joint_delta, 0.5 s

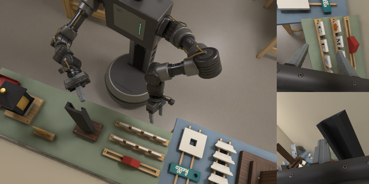R joints 62 9 -44 95 -28 -26 -100, 665 98 357, 59 81 3, 78 -55 -31, 0. L joints 134 40 -142 130 -73 -13 70, 487 421 179, 36 38 -85, 93 -22 30, 68. Torso joints 593. Base. Camera 857 448 1227, -38 -16 -91, -54 84 7

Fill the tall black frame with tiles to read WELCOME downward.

R500500500500500500500500 L436554524514506360274500
